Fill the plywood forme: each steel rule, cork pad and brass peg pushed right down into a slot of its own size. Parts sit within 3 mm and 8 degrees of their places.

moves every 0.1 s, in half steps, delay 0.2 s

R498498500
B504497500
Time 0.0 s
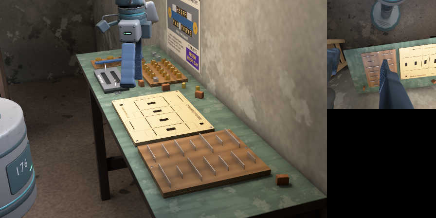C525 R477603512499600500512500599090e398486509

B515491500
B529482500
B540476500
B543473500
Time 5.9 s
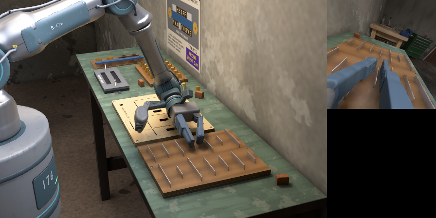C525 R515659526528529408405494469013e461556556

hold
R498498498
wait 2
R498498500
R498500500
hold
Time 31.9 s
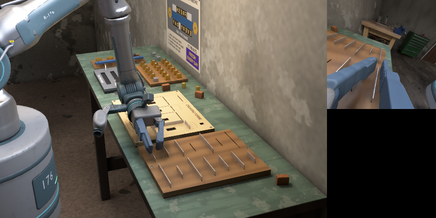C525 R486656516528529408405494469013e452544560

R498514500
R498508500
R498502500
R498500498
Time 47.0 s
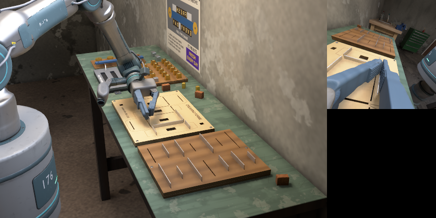C525 R482656569528533410405496470001e435559578

hold
hold
R498502498
R498506498
R498508498
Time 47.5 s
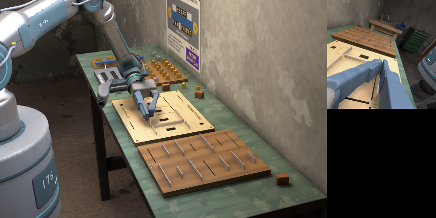C525 R482657569528533410405496469001e435559578

R498506498
R500502500
R502500500
R504502501
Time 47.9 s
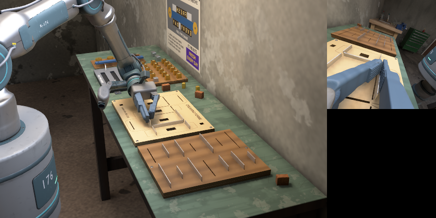C525 R482658569528533410405496470001e436561578

R504502499
R503502494
R496494497500500500500
hold
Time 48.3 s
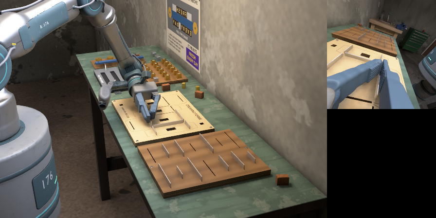C525 R483659569527533410405496470001e436561578

R496494501
hold
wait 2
R496492497
R496486497
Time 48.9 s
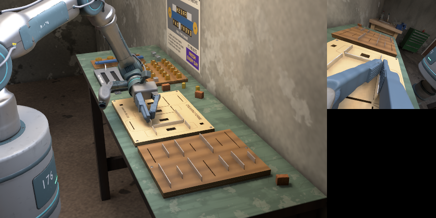C525 R483658569527533410405496470001e436561578

R496484499
R494488499
hold
R496496497
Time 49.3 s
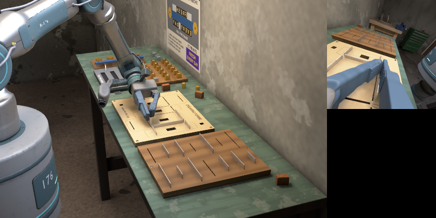C525 R482656569527533410405496470001e436559578

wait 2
R496498497504500501500
R494500497506500501500
R496500499506500501500
R498498500
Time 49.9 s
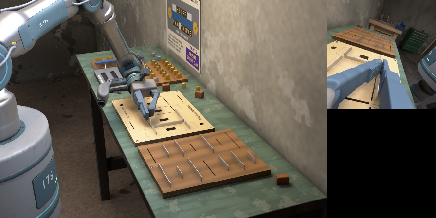C525 R482656569527534410405496470001e435558578

hold
hold
R498498498
R498500498
hold
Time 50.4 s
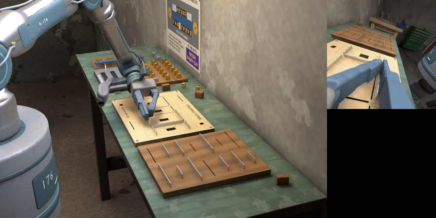C525 R482657569527536411405496470001e435557578

R498500500
R498500500
R496500497
R496500497
